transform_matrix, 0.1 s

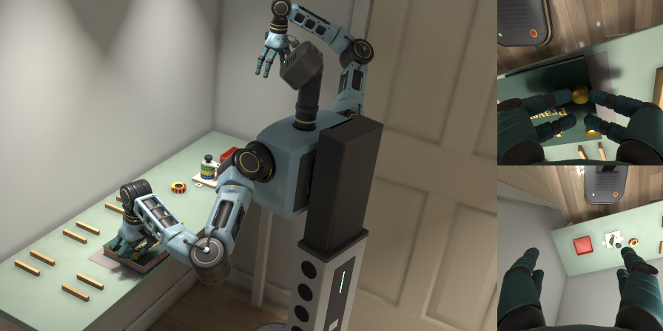R 406 -269 415, 0 0 -100, 0 100 0, 112, tips 19 -66 131, 19 66 131, -19 66 131, -19 -66 131. L 269 444 34, 9 0 -100, 5 100 0, 16, tips 19 16 109, 19 -16 109, -19 -12 107, -19 13 107. Base. Camera -855 1266 1104, 58 -66 -48, -72 -69 8
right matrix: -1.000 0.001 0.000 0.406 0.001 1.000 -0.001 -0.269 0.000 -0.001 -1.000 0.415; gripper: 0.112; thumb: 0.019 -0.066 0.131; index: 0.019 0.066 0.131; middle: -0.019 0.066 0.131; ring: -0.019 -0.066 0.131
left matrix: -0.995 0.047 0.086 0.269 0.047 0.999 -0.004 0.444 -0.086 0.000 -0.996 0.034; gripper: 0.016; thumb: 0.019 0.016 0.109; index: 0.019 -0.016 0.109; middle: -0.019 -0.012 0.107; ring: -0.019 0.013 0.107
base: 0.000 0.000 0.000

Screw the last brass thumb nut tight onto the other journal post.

right matrix: -1.000 0.001 -0.001 0.406 0.001 1.000 -0.001 -0.269 0.001 -0.001 -1.000 0.415
left matrix: -0.761 0.645 0.072 0.265 0.643 0.764 -0.059 0.432 -0.093 0.002 -0.996 0.034; gripper: 0.001; thumb: 0.019 0.012 0.107; index: 0.019 -0.010 0.106; middle: -0.019 -0.010 0.106; ring: -0.019 0.010 0.106
